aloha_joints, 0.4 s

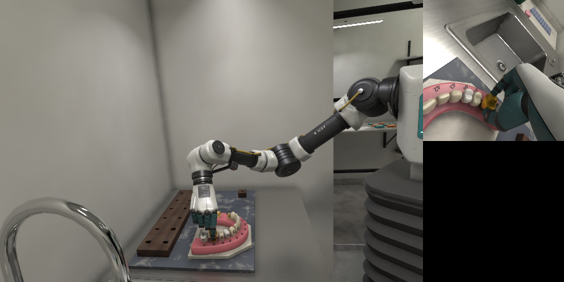R joints 23 44 88 75 -90 -54, 475 -400 82, 1 0 -100, 52 85 1, 12, tips 15 27 124, 15 65 125, 7 45 63, -10 43 56, -22 42 50. Torso joints 441. Base. Camera 829 177 486, -54 -82 -19, -82 56 -9
[0.400, 0.775, 1.541, 1.311, -1.573, -0.943, 0.13, 0.015, 0.027, 0.124, 0.015, 0.065, 0.125, 0.007, 0.045, 0.063, -0.010, 0.043, 0.056, -0.022, 0.042, 0.050, 0.441, 0.000, 0.000, 0.000]

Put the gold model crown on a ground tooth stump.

[0.391, 0.764, 1.526, 1.300, -1.560, -0.961, 0.00, 0.016, 0.042, 0.120, 0.017, 0.051, 0.121, 0.007, 0.044, 0.063, -0.010, 0.043, 0.056, -0.021, 0.042, 0.050, 0.441, 0.000, 0.000, 0.000]
